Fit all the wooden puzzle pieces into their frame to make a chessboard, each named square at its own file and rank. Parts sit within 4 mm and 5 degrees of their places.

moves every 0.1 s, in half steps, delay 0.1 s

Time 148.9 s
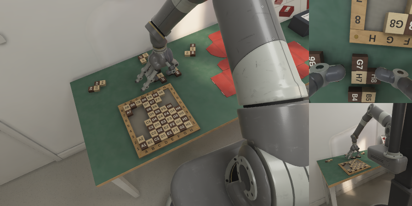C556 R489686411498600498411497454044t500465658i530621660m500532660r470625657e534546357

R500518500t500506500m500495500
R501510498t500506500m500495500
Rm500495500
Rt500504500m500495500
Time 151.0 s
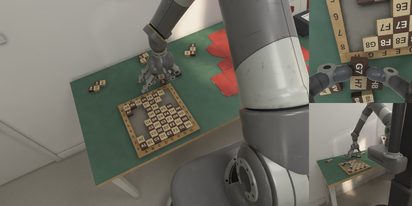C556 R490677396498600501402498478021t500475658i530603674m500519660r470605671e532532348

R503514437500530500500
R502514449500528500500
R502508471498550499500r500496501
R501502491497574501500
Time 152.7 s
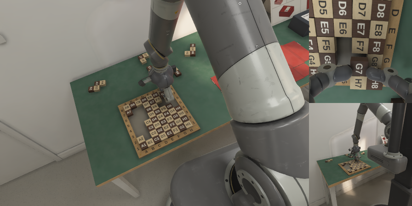C556 R491681383499600503457497590021t500474658i530608670m500519660r470594677e514526338

R500512500
R500512500
R500510500
R500510500
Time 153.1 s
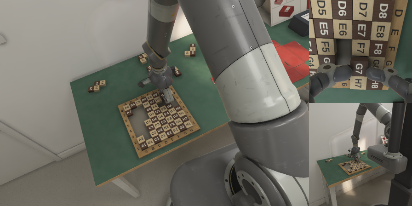C556 R491683383501600501457500590021t500474658i530608670m500519660r470594677e512528339

R500510500
R501508498
R500506500
R501504503
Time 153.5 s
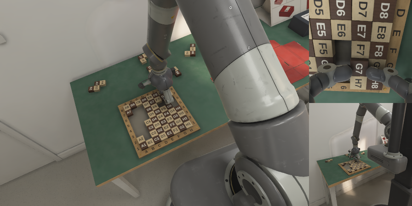C556 R491686382501600501457500590021t500474658i530608670m500519660r470594677e511530340

R501502503
hold
hold
R500502500t500505498m500492497
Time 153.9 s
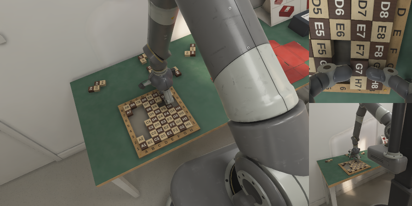C556 R491686383501600501457500590021t500474658i530608670m500519660r470594677e511530340

Rt500501499m500498499
Rt500499500m500501500
R500496500t500497500m500503500
R500484500t500496500m500504500
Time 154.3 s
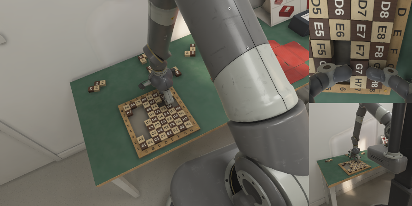C556 R491687383501600501457500590022t500474658i530608670m500519660r470594677e511530340

R502470504t500491500i500506496m500511500r500511494
R506466520t500490500i500507495m500513500r500517491
R510472543t500493500r500517490
R515482569499496502500i500510492r500516489
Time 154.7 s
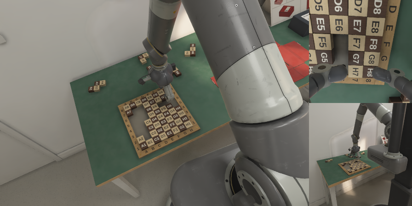C556 R492680386501600501457499590041t500466658i530613667m500531661r470607670e513527339

R520492587501494503500i500509492r500514490
R522500595502496501500i500509492r500511491
R522508595502496501500i500505496
R520514590502496501500i500508493r500503497
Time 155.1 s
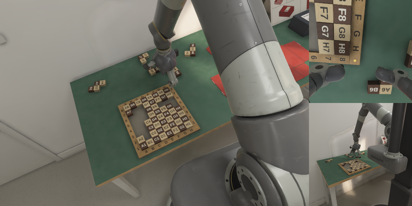C556 R496679406500600501454499589047t500463658i530619662m500534661r470622659e519532345

R519518581502496501500i500505496
R513520564502496501500i500503497
R509518544
R505510522r500501500
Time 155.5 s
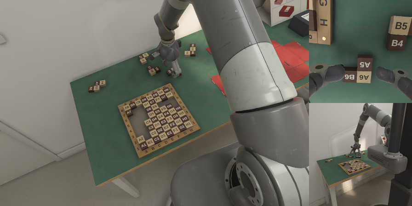C556 R499683421499600501451499587047t500463658i530624658m500534661r470624657e522544353

hold
hold
R498500499502500501500
hold
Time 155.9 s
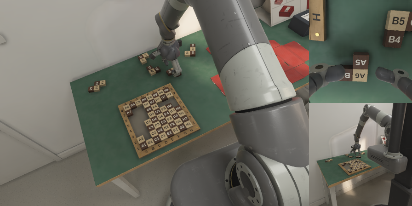C556 R500684424499600502451498587047t500463658i530625657m500534661r470625657e523546355

hold
R499512502t500503500m500497500
R499522502t500504500m500496500
R499524502
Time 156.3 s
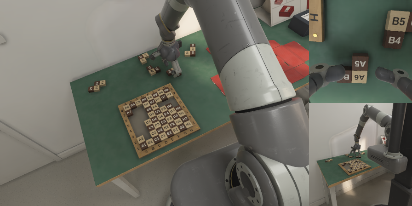C556 R499686424499600502451498587045t500464658i530625657m500533661r470625657e523547355

R500518500t500503500m500494500
R500510500t500506500m500494500
R500504500m500494500
Rt500505500m500494500
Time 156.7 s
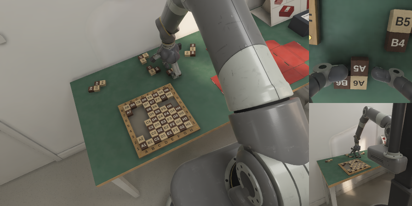C556 R499689424499600502451498587036t500468658i530625657m500527661r470625657e522550356

Rm500494500
Rt500503500m500494500
Rt500503499m500494499
Rt500504499m500494499
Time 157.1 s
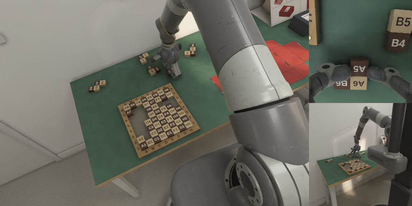C556 R499689424499600502451497587023t500473659i530625657m500520661r470625657e522550356

Rt500500499m500499499
Rt500502498i500497502m500495497r500498502
R500498500t500503498i500493506m500493497r500494505
R500490500t500505498i500493506m500492497r500493506
R500478500t500506498i500492506m500491497r500492506
R500466500t500507497i500492506m500490495r500492506
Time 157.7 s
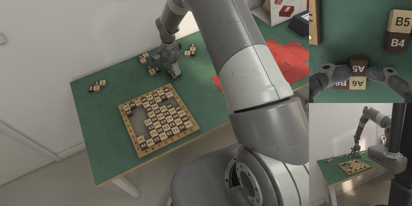C556 R499688424499600502451497587021t500473658i530619661m500518660r470620661e522549356

R498460496500498500500i500492506m500489495r500492506
R486462477500486500500t500508496i500492505m500488494r500492505
R473466456500474500500i500492505r500492505
R468474443501468498500i500492505r500492505
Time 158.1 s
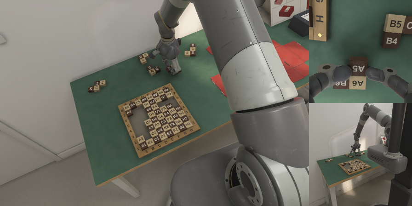C556 R499681423498600503449497586021t500474658i530611667m500518661r470612667e523543353

R466484439501464498500i500492505r500492505
R462494437498464499500i500492504r500492504
R462500437498464499500
R462500437497464501500
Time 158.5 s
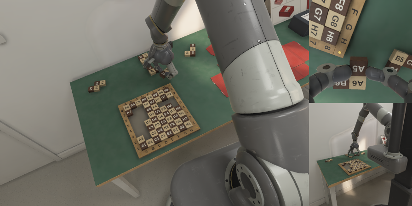C556 R490677408498600503427497568021t500474658i530600674m500518661r470601674e521534347

R465498437497464501500i500497501r500496502
R464500438500464500500
R464500438500464500500
R462498437498466499500
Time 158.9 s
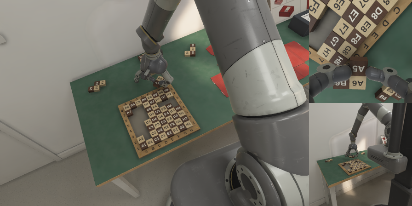C556 R482677394498600502410497544021t500474658i530596676m500518661r470596676e519530343

R464500438498466499500
R462500437500464500500
R463500435500464500500
R465500437498464499500
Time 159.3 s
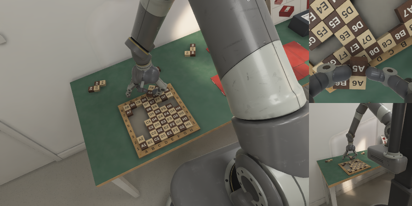C556 R474677380498600501402497518021t500474658i530595676m500518661r470595677e515527339

R464500438497464501500
R463500440499464502500
R464504438500464500500
R462510437500464500500
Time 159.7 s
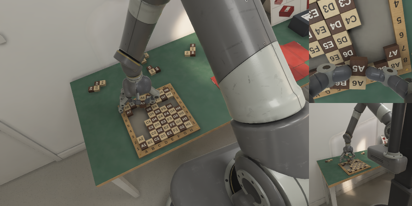C556 R466677366497600500401497489021t500474658i530595676m500518661r470595677e512525335

R464516438500466500500
R468518446500470500500
R475516455500474500500
R486508474
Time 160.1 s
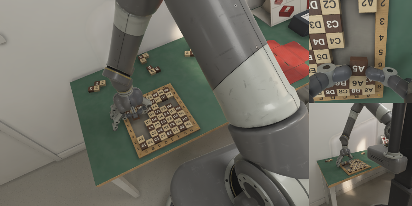C556 R458680353498600499407498464021t500474658i530595676m500518661r470595677e505525332

R495502492500496500500
hold
hold
R502502501
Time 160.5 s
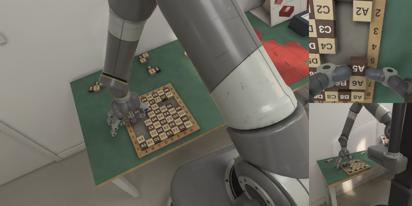C556 R456681349498600499410498457021t500474658i530595676m500518661r470595677e503526331

R499506502499500502500
R499510502
R500510500
R500510500
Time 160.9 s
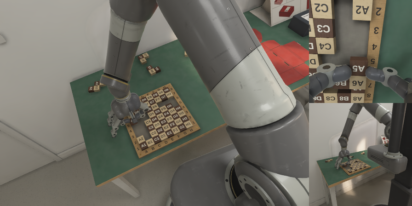C556 R456682350497600499410497457021t500474658i530595676m500518661r470595677e503527332

R500510500
R500510500
R500510500
R500512500
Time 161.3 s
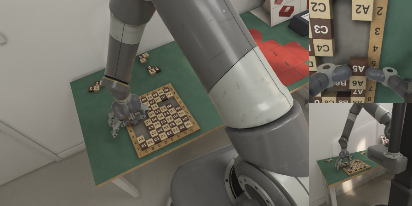C556 R456685350497600499410497457021t500474658i530595676m500518661r470595677e502529333

R500512500
R497506501
R494502501
hold
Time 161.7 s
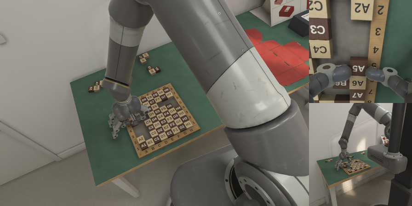C556 R455687350497600499410497457021t500474658i530595676m500518661r470595677e500531334

hold
R498500499t500507498m500490495
R498502499t500503499m500496498
Rt500499500m500501500
R500498500t500498500m500503500
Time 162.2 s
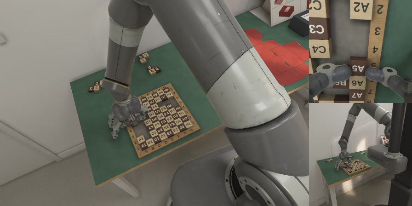C556 R455687350497600499410497457021t500473659i530595676m500518661r470595677e500531334

R500484500t500496500m500504500
R498468503500498500500t500495500m500505500
R486464517500486500500t500490500i500514493m500514500r500515492
R470470535500470500500t500492500i500517491r500520488
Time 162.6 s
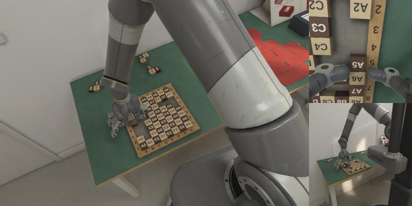C556 R455684350497600499410497457028t500470659i530595676m500521661r470595677e502528333

R449478560500454500500t500495499i500517490r500521487
R436486576500440500500t500498500i500516489r500516489
R432494582500434500500i500513490r500511491
R431498584500434500500m500501499r500507494
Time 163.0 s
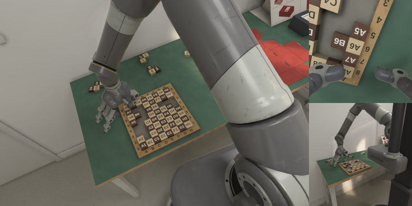C556 R444678362498600498430497429047t500463658i530615665m500533661r470617663e505534339

R430500581500434500500t500501500i500504497
R432502580502436501500i500505496
R434508576502438501500i500504496
R441514569502444501500
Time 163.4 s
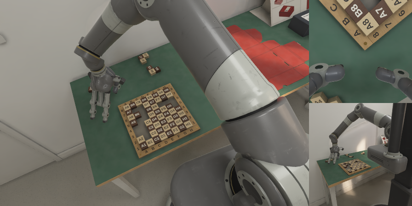C556 R429678380499600496474496404048t500463658i530623658m500534660r470624657e501551348

R452518555503456502500i500501499
R466516538503470502500i500504497
R482508520503484502500
Ri500502498
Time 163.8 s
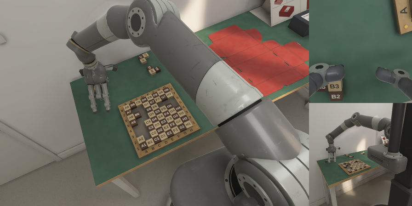C556 R418682392500600496509496400047t500464658i530623659m500534660r470624657e493568349

hold
hold
B501500500
B510500501
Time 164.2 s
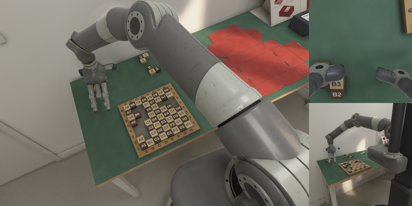C556 R417682393500600497511497401047t500464658i530625656m500534660r470624657e493568349

B525500502
B538500504
R498504506498500499500 B542500505
R500500500 B538500505
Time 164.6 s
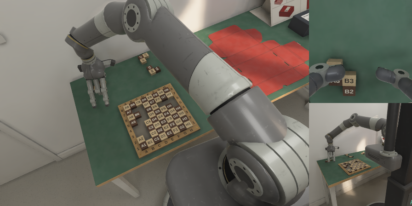C556 R414682402500600498511498401047t500464658i530625656m500534660r470624657e489568358

B525500504
B510500502
hold
hold
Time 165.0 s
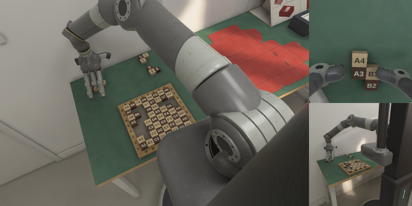C556 R408682411500600497512497401047t500464658i530625656m500534660r470624657e484569368

hold
hold
hold
hold
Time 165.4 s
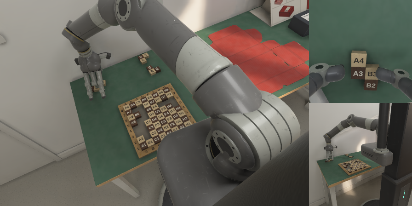C556 R408682411500600497512497401047t500464658i530625656m500534660r470624657e484568368

hold
R501520503t500504500m500495500
R501538503
R499536502m500495500
